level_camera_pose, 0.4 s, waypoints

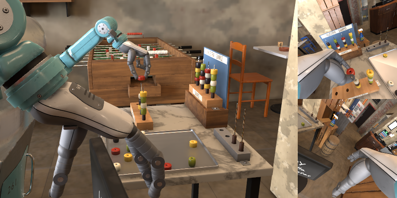R -56 216 319, 0 100 0, 100 0 9, 96, tips 15 -12 123, 21 106 124, 4 106 125. L -30 262 1094, 13 93 -36, -94 0 -33, 11, tips 15 -28 124, 15 -62 125, 6 -45 63. Base. Camera 447, 0 31 95, 100 1 0
R486554330500600500600500509096t500500500i500500500m500500500 L492566524513593464406500467011t500500500i500500500m500500500 B500500500

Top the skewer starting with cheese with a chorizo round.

L493570523512593464405500468000t502481494i503517493
